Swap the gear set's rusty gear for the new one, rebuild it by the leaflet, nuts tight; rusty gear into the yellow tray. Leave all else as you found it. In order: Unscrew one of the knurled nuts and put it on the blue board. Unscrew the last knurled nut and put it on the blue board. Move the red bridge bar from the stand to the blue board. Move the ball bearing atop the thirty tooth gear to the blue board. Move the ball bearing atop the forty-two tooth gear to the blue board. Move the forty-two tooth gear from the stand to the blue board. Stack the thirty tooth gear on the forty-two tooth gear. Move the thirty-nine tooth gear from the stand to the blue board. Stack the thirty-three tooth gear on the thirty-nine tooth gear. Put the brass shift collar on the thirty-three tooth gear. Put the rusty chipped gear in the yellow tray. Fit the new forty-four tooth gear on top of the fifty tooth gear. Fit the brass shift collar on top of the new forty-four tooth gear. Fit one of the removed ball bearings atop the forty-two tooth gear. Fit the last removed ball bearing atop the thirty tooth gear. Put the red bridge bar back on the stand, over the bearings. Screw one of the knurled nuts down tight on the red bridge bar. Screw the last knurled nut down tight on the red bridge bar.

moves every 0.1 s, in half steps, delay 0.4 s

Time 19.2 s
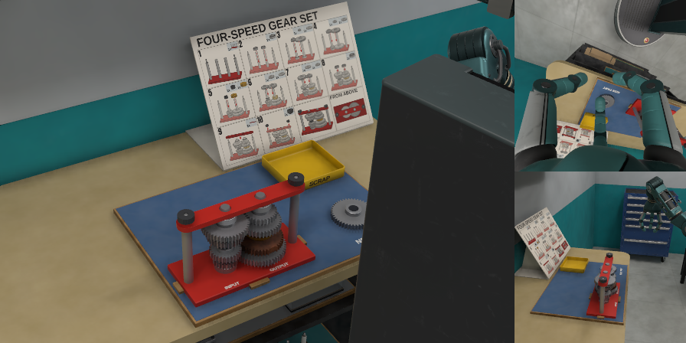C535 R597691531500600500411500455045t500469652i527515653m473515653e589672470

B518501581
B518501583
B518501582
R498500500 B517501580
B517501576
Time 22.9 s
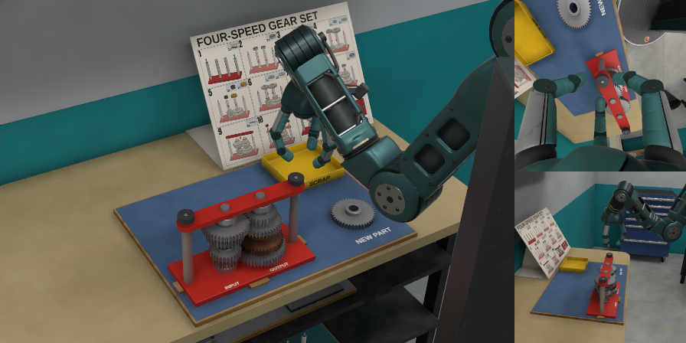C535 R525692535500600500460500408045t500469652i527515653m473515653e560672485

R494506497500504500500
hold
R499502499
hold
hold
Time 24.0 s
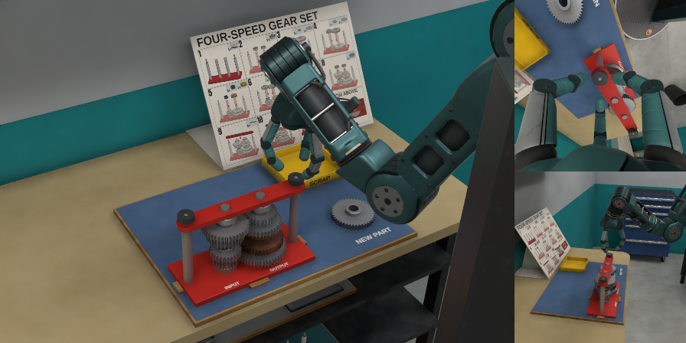C535 R522696534500600500454500411045t500469652i526515653m473515653e559672484

R500522500t500512500i489494500m511494500
R500512500t500509500i494496500m506496500
Rt500510496i487493494m513493494
R500500500t500520488i474485482m526485482
Rt500529481i465480471m535480471
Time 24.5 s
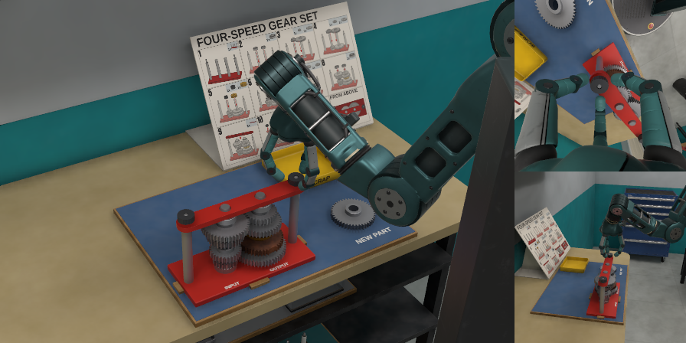C535 R522703533500600500445500417031t500476652i521512652m479512652e560673483

Rt500532479i463479468m537478467
Rt500534478i461478465m539477464
Rt500534477i461477464m540477463
hold
R499496501501494501500
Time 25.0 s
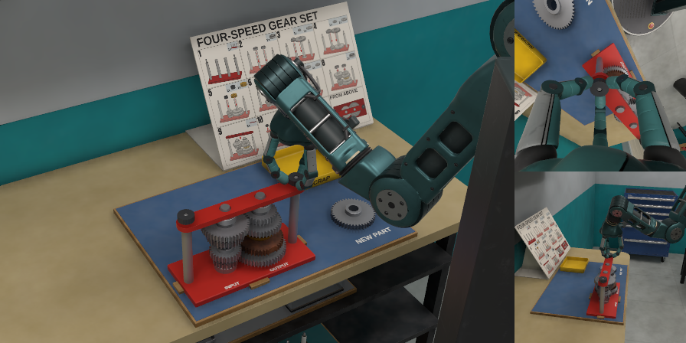C535 R522704533500600500445500417022t500480651i516509650m483510651e560673483

R499496501500458500500
R499498501500418500500
R500498500500400500500
R500498500501396501500t500527484i468482475m533481474
R497498500500396503500t500510496i488493494m513492494
R497498500499404501500t500499500i500500501m500500501
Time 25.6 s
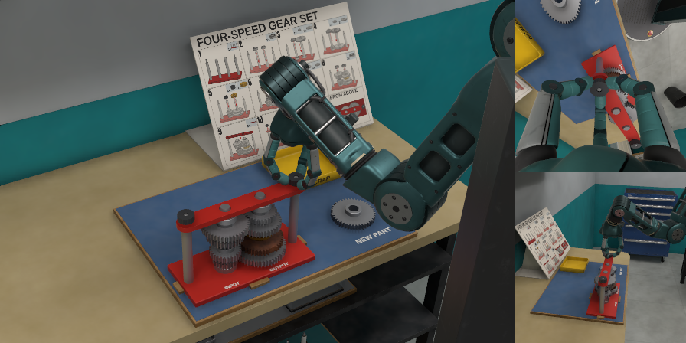C535 R522704533500600499472500404022t500480651i516509650m484509651e564675481

R497498500501438501500t500499500i501500500m499500500
R494498500t500499499i501500499m499501499
R482498499500504500500t500498500i501500499m499501499
R473496506499514499500t500498500
R481496526500516500500t500499500i496498498
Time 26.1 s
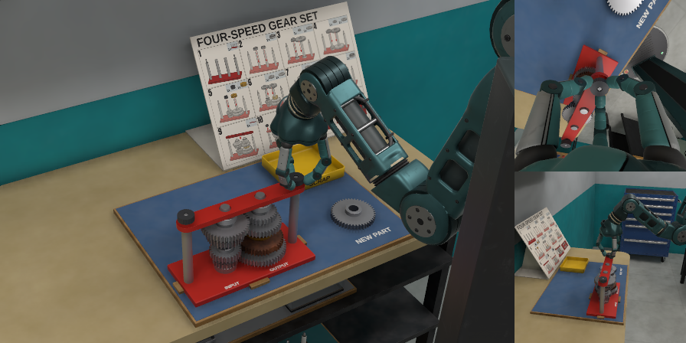C535 R522703534500600500553500415026t500478651i518510652m482511652e572677478

R497498545500514500500t500501500i491495496
R517500523499504501500i489493495
R538502488500496500500m499501500
R555502466500500500500t500499501i502501501m497501501
R562504459500508497500m501499499
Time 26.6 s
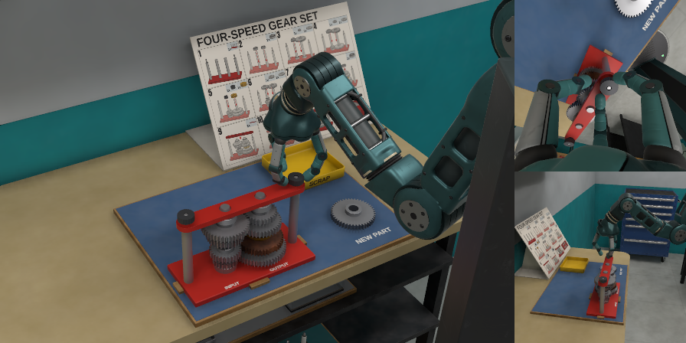C535 R519702538500600500546500411032t500476651i523513652m481511651e568676482

R525502463m506497498
R475500471499500499500t500499500i503502501
R443502473499500499500t500500499m501500500
R431504472497502500500t500504498
R453504495t500509497
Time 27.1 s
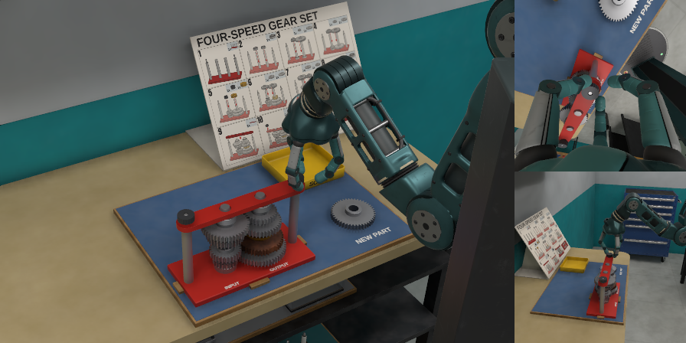C535 R528702532499600501544501410034t500474652i520512651m477513652e575678475

R487498532499504499500
R509496559500506500500t500501500i499499500m499500500
R516496571501506501500t500499501i495497499
R525500541500506503500i491495498
R536504493500506500500t500499501i495497499
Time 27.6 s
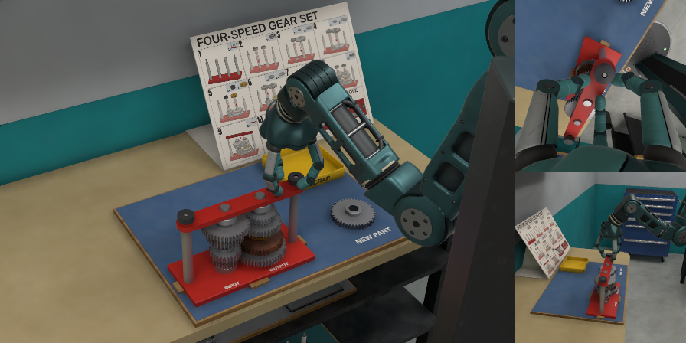C535 R517703530501600499542499409038t500475651i527515653m478513652e569677478

R546502461501506499500t500499500i499500500
R553502448
R521498459501504499500m507496499
R473498476500506500500i501501500
R440502483497506500500m501500500
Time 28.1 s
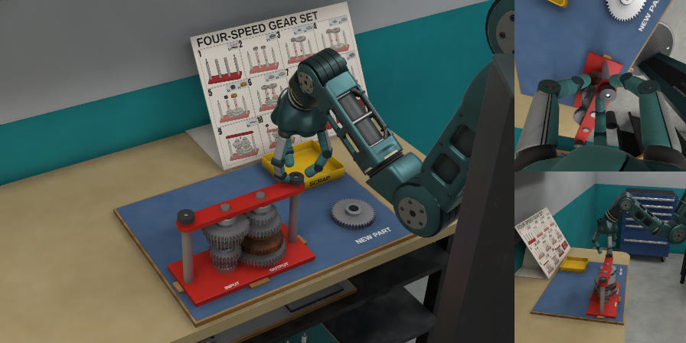C535 R524702536499600500537500407039t500474652i522512652m471517653e572677478

R427504482497504500500t500505499
R453504501499504499500t500509498
R490498534500504500500t500505499
R516494557501504501500t500501500
R525496568503504503500t500498500
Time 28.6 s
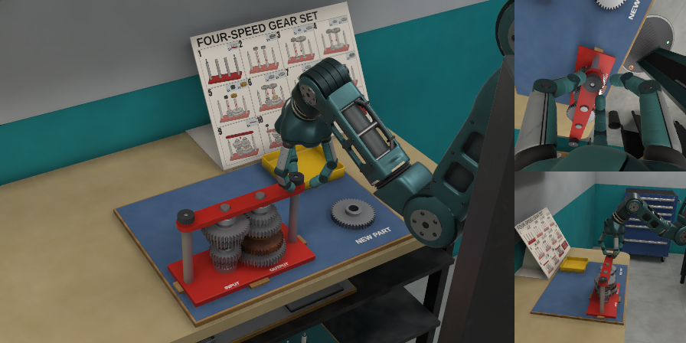C535 R519703530500600500531500405038t500470653i523513652m477513652e570677477

R530502535500506503500i492495498
R535504488500506500500
R540502456500506497500i499499500
R544502443500504497500
R515498457501504499500m507496498
